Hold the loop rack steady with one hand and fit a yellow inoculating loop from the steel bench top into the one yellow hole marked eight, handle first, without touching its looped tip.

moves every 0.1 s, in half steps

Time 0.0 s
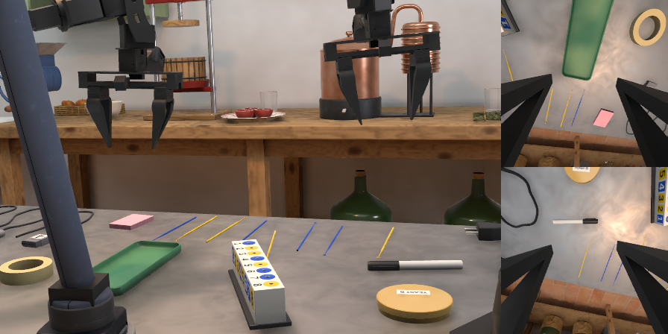C509 R546521466500600499401501514066 L457529487499600499401499514066

R500492502502500502478 L500480500503500495500
R501498510506490499500 L507482493501510494500
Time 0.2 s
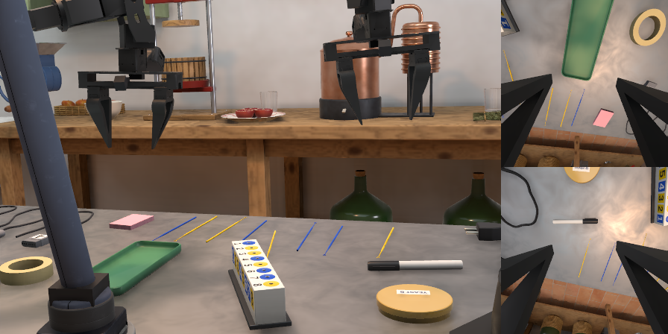C509 R546521466500600499401501514060 L457529487499600499401499514066

R506512523508476497500 L520484483501524492500
R511530543513452494500 L540492468500548490500
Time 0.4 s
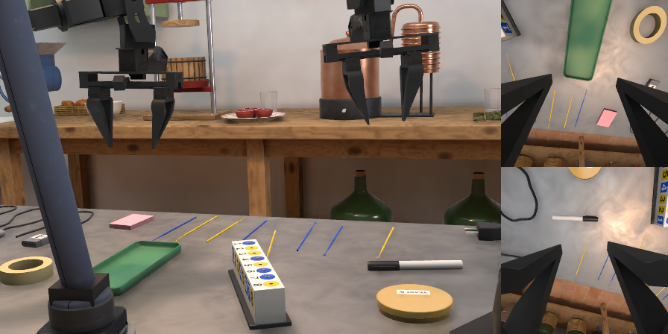C509 R546521468501600501400501506044 L458529486499600499402500521066

R517550558514430488500 L561500450502570486500
R521562570516414483500 L575512436502588484500
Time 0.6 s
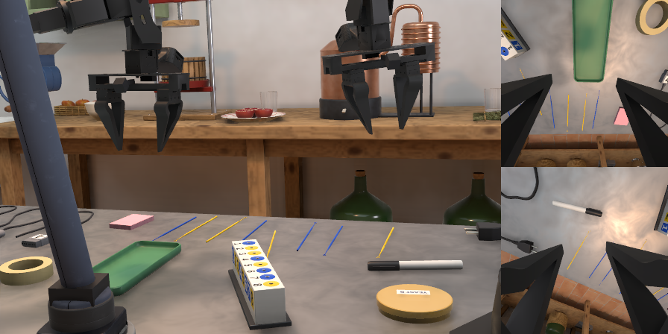C509 R547526472504600505401504484044 L462530483502600499409502541066

R525570575515404478500 L580516429501598482500
R525570575515398476500 L579518432501602480500
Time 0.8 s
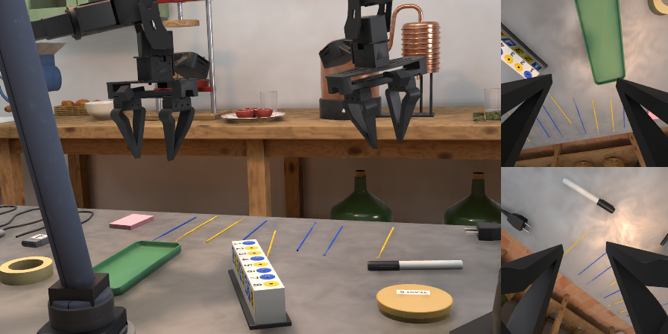C509 R549532478507599511411511457044 L468533477506600497425506565066

R523568573512398472500 L576518438503602479500
R523562571510398470500 L573518445505602479500
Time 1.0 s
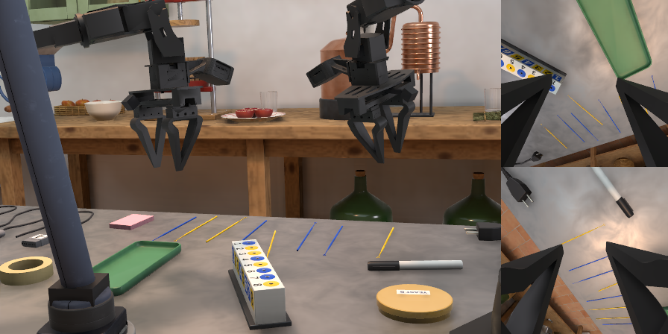C509 R550537484511598516429519432044 L474536472508600496448508585066

R520558568507398469500 L571518447507602479500
R522554563505398467500 L567516449509602476500
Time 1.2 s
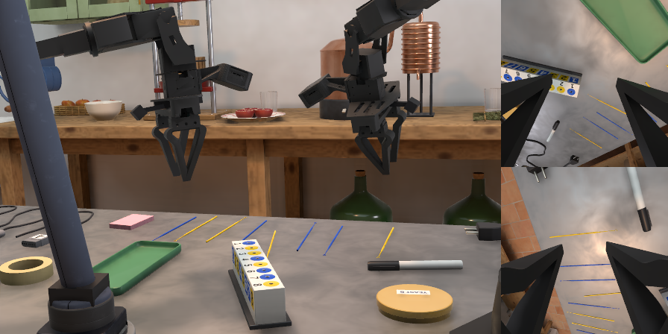C509 R551542489514597521454525415044 L479539468511599494476508597066

R521550560505398465500 L562512452509602476500
R521548556503398463500 L556512457511600476500
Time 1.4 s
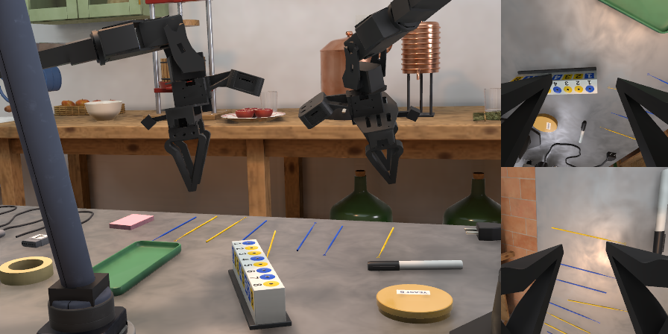C509 R553547494516595527484529406044 L484541464515599493506506600066

R518546552500398462500 L551512462513600476500
R517544548498398460500 L548516467515600476500
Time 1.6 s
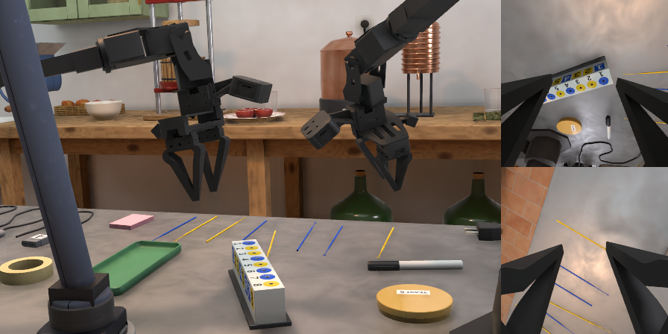C509 R554551498518593531516528406044 L487544462518598491535502594066

R515542546498400460500 L546516471515600476500
R512538543498400460500 L543518475516598473500
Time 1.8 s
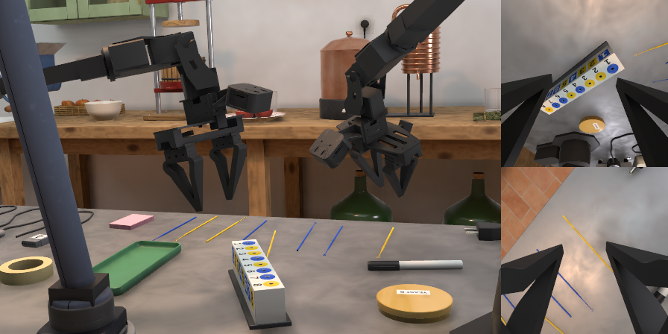C509 R555554501519592535546524415044 L490547460520597490561496579066

R512536541498402458500 L540518482518598473500
R509534535496406460500 L535514489518594473500
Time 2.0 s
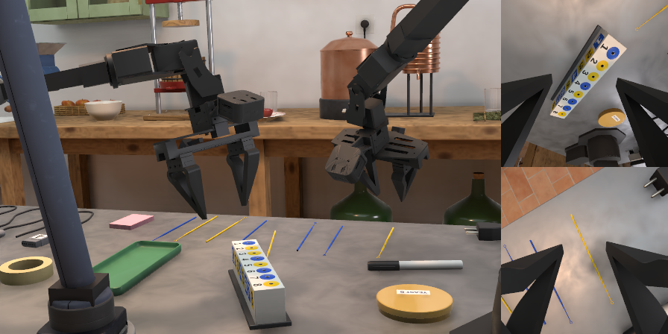C509 R556558504519590540571515431044 L494549459524596489581487558066

R508530529496412462500 L527518490519586477500
R508524525498430470500 L519514491515570481500
